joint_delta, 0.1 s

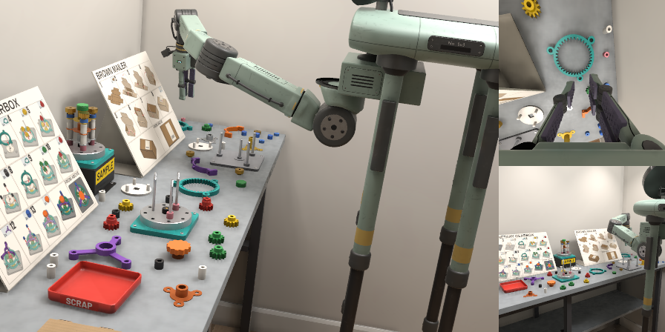R joints -2 109 90 64 68 89 -54, 754 -369 127, -1 -17 -98, -17 -97 17, 25. Torso joints 576. Base. Camera 124 1693 600, 18 -93 -31, -97 -22 10

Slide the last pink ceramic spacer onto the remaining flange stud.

R577474530415524472468500 B500500500
